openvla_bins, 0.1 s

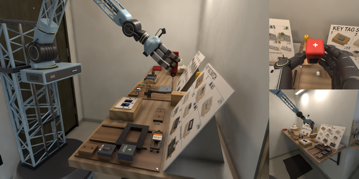R 197 -142 893, 76 65 -2, -25 27 -93, 36, tips 0 -32 175, 30 27 178, 0 27 178, -30 26 179. Base. Camera 384, -1 -95 -30

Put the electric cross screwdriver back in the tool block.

140 127 134 128 129 128 35 128 128 128 128 128 128 128 128 128 128 128 128 128 128 128
